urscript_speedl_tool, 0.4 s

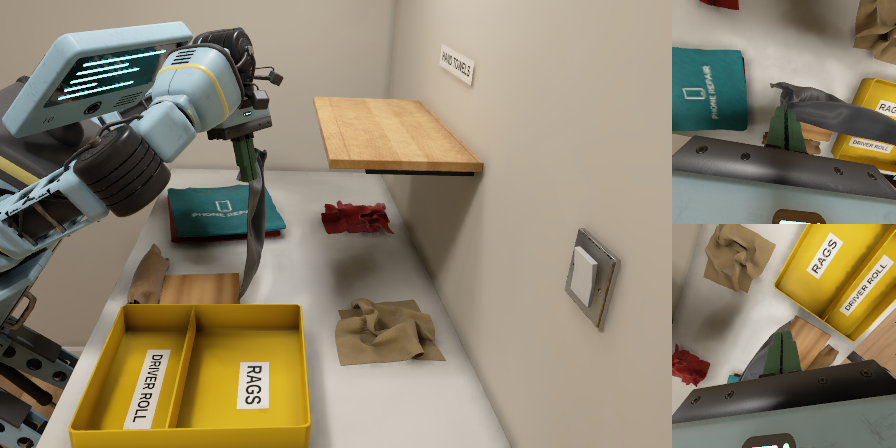R -136 359 1030, 18 98 -8, -62 5 -78, 1. L -168 378 1253, 17 98 4, 10 2 -99, 2. Base. Camera 661, 2 40 92, 100 -5 0

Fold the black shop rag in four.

speedl(in_tool([0.004, 0.002, 0.060, 0.24, -0.03, 0.02]), a=5) # right
rq_move(255) # right
speedl(in_tool([-0.031, 0.014, 0.101, -0.01, -0.14, 0.00]), a=5) # left
rq_move(255) # left
set_base([0.000, 0.000, 0.000])
